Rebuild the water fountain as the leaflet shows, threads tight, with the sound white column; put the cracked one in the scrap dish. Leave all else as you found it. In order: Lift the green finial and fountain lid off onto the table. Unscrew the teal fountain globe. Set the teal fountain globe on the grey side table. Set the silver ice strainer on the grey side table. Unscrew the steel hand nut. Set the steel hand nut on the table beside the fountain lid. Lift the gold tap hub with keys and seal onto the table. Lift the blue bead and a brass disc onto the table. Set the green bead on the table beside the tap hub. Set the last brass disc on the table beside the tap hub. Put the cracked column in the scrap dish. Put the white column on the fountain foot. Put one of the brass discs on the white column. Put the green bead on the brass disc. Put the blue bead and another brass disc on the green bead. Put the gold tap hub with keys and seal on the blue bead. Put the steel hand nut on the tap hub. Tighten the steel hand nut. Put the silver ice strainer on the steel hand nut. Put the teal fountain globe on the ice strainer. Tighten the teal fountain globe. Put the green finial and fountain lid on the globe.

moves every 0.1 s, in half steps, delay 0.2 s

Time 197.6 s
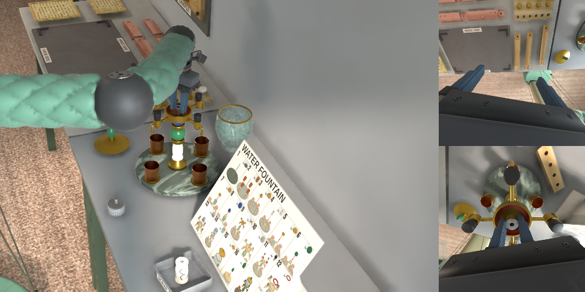C535 R484736633500600500584500446025e460654511 L416676766500600500511500401110e305676791

R497496497500614500500e501488518
R497496497500614500500
R497496497500612500500
R497496497500614500500e500486517
R497496497500612500500
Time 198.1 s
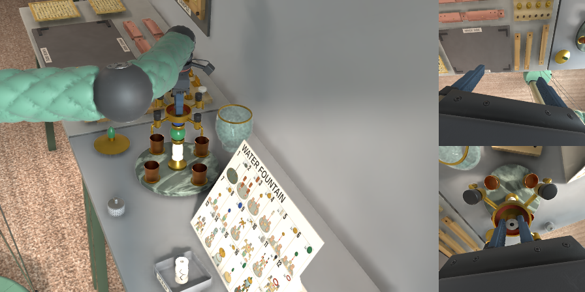C535 R484736633500600500505500400025e459650512 L416675766500600500511500401110e305676791

R499496499500614500500
R497496500500612500500e500486520
R497496500500612500500
R497496500500612500500
R499496499500614500500e500484523
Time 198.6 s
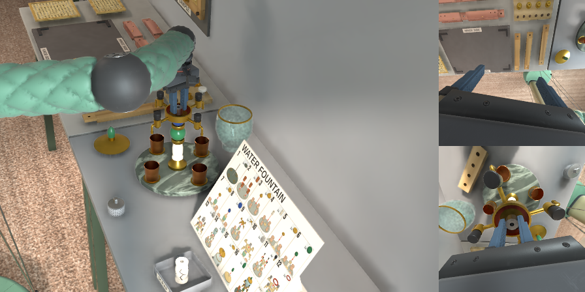C535 R484736633500600500416500446025e458644514 L416676766500600500511500401110e305676791

R499496499500612500500
R500496500500612500500
R500496500500612500500e497480525
R500496500501612499500
R500496500501614499500
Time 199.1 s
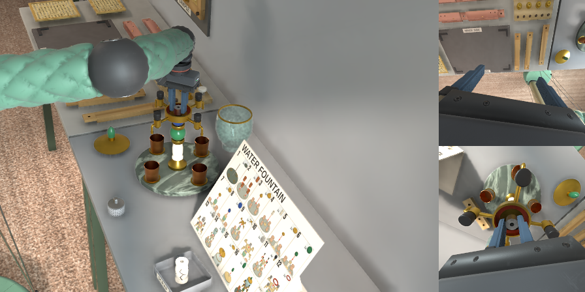C535 R484736633500600500411500545025e457638516 L416676766500600500511500401110e305676791

R500496500500614500500e495474530
R501496499500612500500
R501496499499610499500
R501496499499614499500
R501496499500612500500e491470537
